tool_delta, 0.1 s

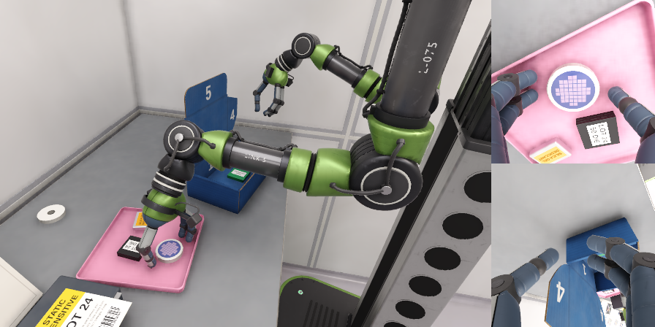R 81 359 919, -28 92 -28, 69 -1 -72, 30, tips 0 -24 146, 12 23 146, -12 23 146. L -134 489 429, 0 100 0, -58 0 -82, 76, tips 0 47 146, 12 -46 147, -12 -46 147. Base. Camera 512, 3 53 85, 100 -6 0

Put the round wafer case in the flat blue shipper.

R500500500500500500499t500500500i500500500m500500500 L500500503500500500501t500500500i500500500m500500500 B500500500
